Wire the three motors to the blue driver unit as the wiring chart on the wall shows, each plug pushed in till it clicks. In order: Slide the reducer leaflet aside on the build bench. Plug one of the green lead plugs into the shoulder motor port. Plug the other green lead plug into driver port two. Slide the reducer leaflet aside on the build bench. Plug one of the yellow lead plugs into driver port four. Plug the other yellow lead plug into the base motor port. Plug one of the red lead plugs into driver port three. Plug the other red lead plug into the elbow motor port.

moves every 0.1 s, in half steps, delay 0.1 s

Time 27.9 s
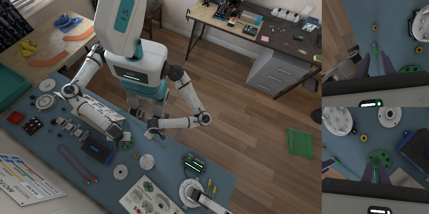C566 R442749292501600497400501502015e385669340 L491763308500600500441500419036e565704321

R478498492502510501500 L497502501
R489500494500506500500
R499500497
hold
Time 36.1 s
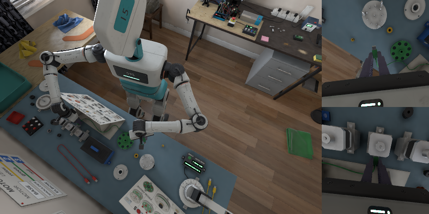C566 R345772334499600498413500550015e332675403 L476739297500600500403500474015e550680306

R495500492499500502500
R494500487
R492502486497500503500
R492502486495500502500
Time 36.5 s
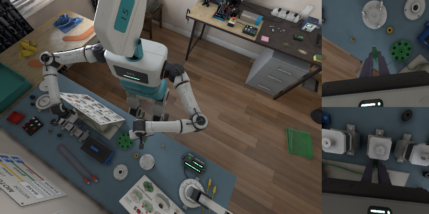C566 R344772332499600498413500550015e332675401 L476739297500600500403500474015e550680306

R491502484
R488502481
R487502478495500502500
R490502481
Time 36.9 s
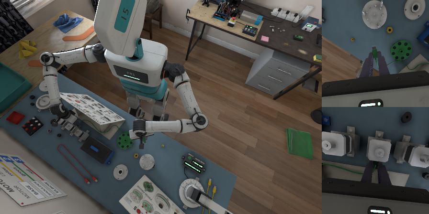C566 R344773331498600497413500550015e332676400 L476738297500600500403500474015e550680306

R490502481
hold
R491502484
R493502489
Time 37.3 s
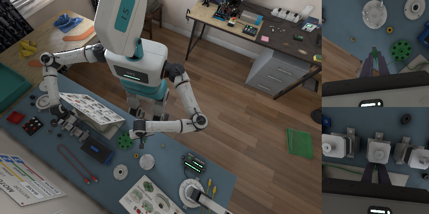C566 R343773331498600498413500550015e332676400 L476738297500600500403500474015e550680306

R496502492496500500500
R499500497501500498500
R500500500
R501500503
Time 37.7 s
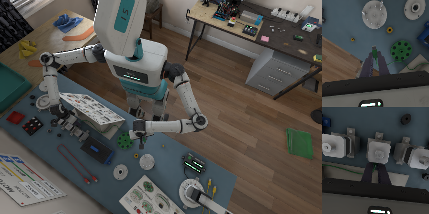C566 R343773331499600498413500550015e332676400 L476739297500600500403500474015e550680306

R503500503
hold
L500500500
hold
hold
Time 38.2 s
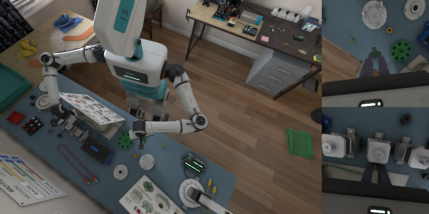C566 R344773331499600497413500550015e332676401 L476739297500600500403500474015e550680306

R503500503503500499517
hold
R501500503
hold
hold
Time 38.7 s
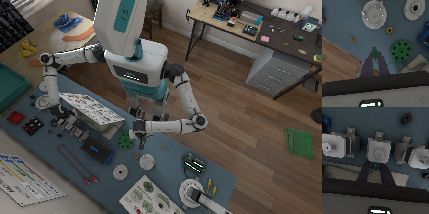C566 R344772331499600498413500550032e332676400 L476739297500600500403500474015e550680306

hold
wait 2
R502492501 L492502504500504500500
R501482503 L482506508500508500500
R501468503 L469512514500516500500
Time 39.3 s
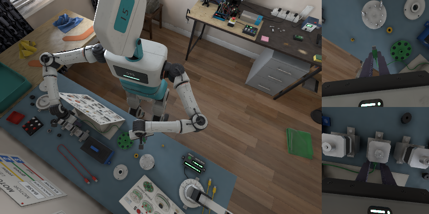C566 R344772331499600498413500550032e332676401 L475739297500600500403500475015e550680306

R501454503 L457516518500524500500
R503440503498498499500e495478519 L446520520500528500500
R502432505498496499503e497478525 L437522519499530502500
R503424503494490500500e497480531 L437522515499532502500
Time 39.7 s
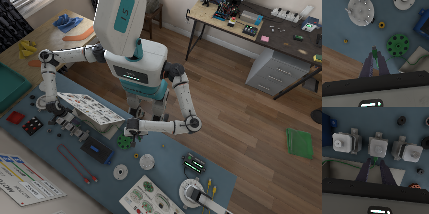C566 R344762332499600497413501550032e331672404 L466742301500600501400500491015e541682304

R502416501490484498500 L438524511499534502500
R503410497486480497500 L440524506499534502500
R503408497484476496500 L442524502499532502500
R504406495482472496500 L441524493499532502500
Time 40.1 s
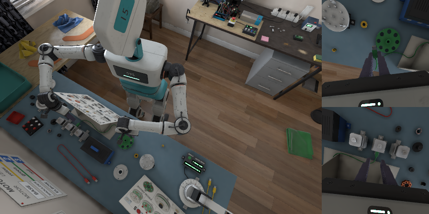C566 R345744332501599489408505540035e331669413 L453747303500600500401500517015e528685302

R504406495481472495500 L441526487499532502500
R506406496481474493500 L437526479499530502500
R506404496482474491500 L436528472497528501500
R506404496483472489500 L431530472497520501500
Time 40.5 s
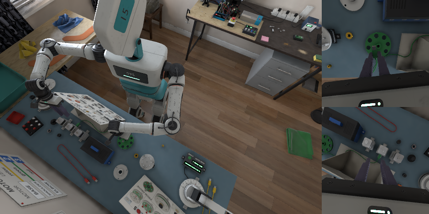C566 R346723331508597476403512519035e331668421 L440753301500600501408499540015e515686303

R505404498485472490500 L427532477499512502500
R505404498485474488500 L428534486499506502500
R508404496485474488500 L432534494497502501500
R510404497486472486500 L437532502
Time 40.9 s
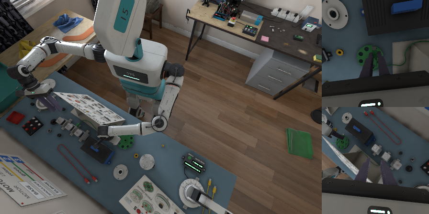C566 R347701330521592466402521496035e331666423 L424760296500600501413499550015e498688307

R509404499486472486500e502476484 L445530510
R513412505487474484500 L459532513
R520420510487474484500 L472534511
R529446515488474485500 L482528508
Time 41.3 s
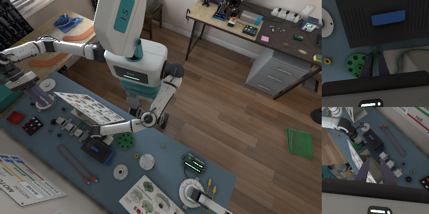C566 R349680331538585463408529473035e331662420 L413767298500600500413500550015e486691314

R537472522491476484500 L489522507
R538508525492476482500 L496514505
R534540523492474482500 L499506502
R524568515494474483500
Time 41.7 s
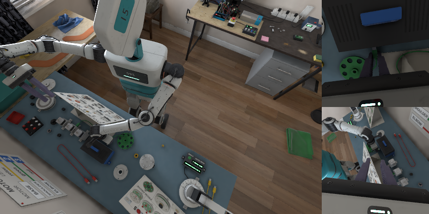C566 R357674335555576465419537454035e331663421 L410772300500600500413500550015e483693316

R514582509494474481500
R510588508494472481500
R508588507496474482500
R508580507498476482500
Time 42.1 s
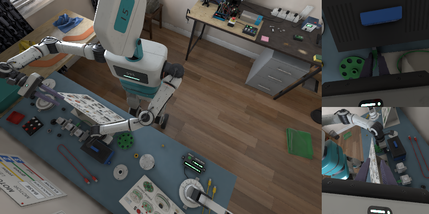C566 R361691338571566474436544437035e331668424 L410773300499600500413500550015e483694316

R506568507497480484500
R505550504497486490500
R503532503500490496500
hold
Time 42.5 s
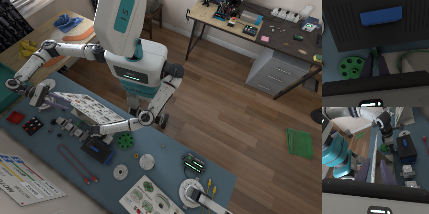C566 R362706339581556485452549427035e331671420 L410773300499600500413500550015e483694316

R500504500
hold
hold
L499500497
L496500494501500498500
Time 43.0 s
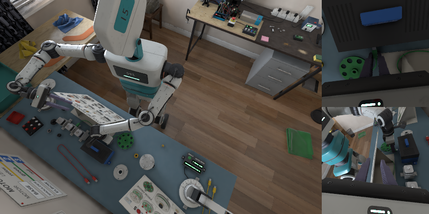C566 R362707339582556487454550426035e331671419 L410773300499600500413500550015e483694316

L495500492
L495500492
L495500492
L495500492
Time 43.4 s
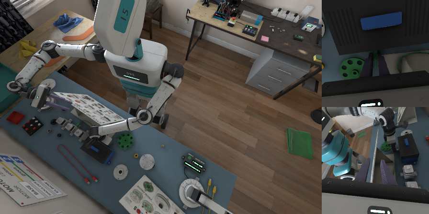C566 R362707339582556487454550427035e331671419 L409773298500600500413500550015e480693318

L495500492
L495500490
L493500489497500501500
L492502486
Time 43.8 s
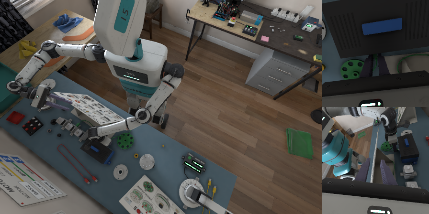C566 R362707339582556487454550426035e331671419 L408773296501600501413500550015e478693319

L490502486495500502500
L492502486
L492502486
L492502486497500503500
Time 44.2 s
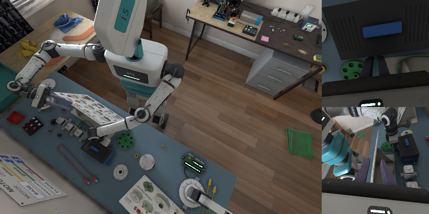C566 R362707339582556487454550426035e331671419 L408773295501600500413501550015e477692320

hold
hold
L492502486
L491502484494500504500
hold
